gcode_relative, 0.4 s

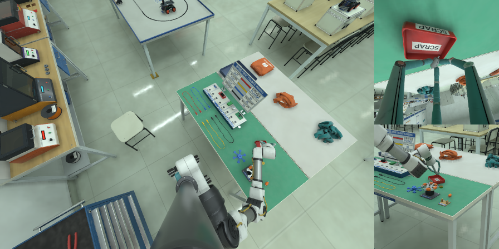R 742 -69 72, 60 11 -79, 48 74 47, 18, tips 0 -19 199, 12 7 198, -11 7 198. Base. Camera 3 44 1185, 16 32 -93, 89 -46 0

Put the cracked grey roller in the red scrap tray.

G91 G1 X-0.8 Y2.1 Z-29.9 A0.0 B0.0 C0.0 S2.8
